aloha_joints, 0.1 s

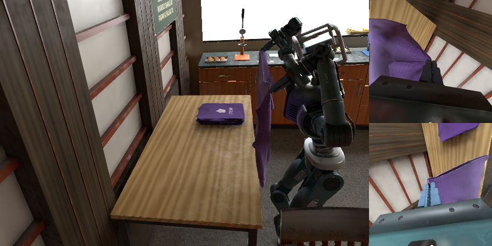R joints 151 72 -67 123 -68 116 -34, 259 -305 1383, 77 -1 -64, -64 -1 -77, 4. L joints 161 73 -78 123 113 -112 160, 260 305 1381, 77 0 -63, 61 26 75, 4. Torso joints 425. Base. Camera 406 1409 1811, 18 -87 -46, -98 -16 -7
[2.805, 1.280, -1.367, 2.150, 1.972, -1.953, 2.795, 0.03, 2.634, 1.252, -1.167, 2.140, -1.189, 2.017, -0.596, 0.03, 0.425, 0.000, 0.000, 0.000]

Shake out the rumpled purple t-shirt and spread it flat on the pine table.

[2.813, 1.308, -1.361, 2.189, 2.026, -1.974, 2.823, 0.00, 2.677, 1.289, -1.205, 2.183, -1.131, 2.016, -0.571, 0.03, 0.425, 0.000, 0.000, 0.000]
